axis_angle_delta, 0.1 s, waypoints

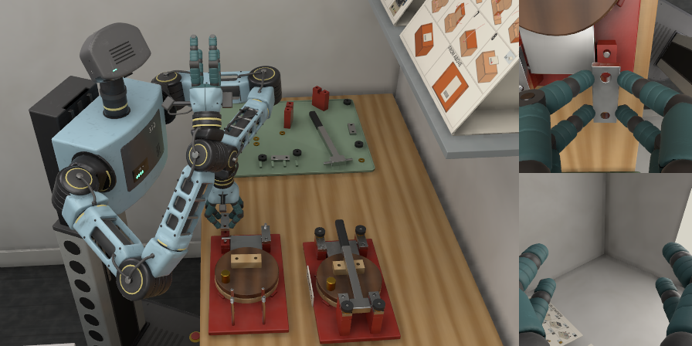R 350 -69 679, -25 60 75, 29 -70 66, 99, tips 19 -58 131, 19 58 131, -19 58 131, -19 -58 131. L 329 24 114, 0 1 -100, -92 -39 0, 19, tips 18 18 131, 19 -17 131, -19 -18 131, -19 17 131. Base. Camera 876 -1110 1282, -28 73 -63, 93 36 0

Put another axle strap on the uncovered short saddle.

right position: 0.0 0.0 0.0; rotation: -0.66 -0.67 0.33 0.3; gripper: 10.0; thumb: 0.0 0.0 0.0; index: 0.0 0.0 0.0; middle: 0.0 -0.1 0.0
left position: 0.0 0.0 -0.4; gripper: 0.4; thumb: 0.0 -0.9 -0.3; index: 0.0 1.3 -0.5; middle: 0.0 1.4 -0.6; ring: 0.0 -1.3 -0.5
base: 0.0 0.0 0.0
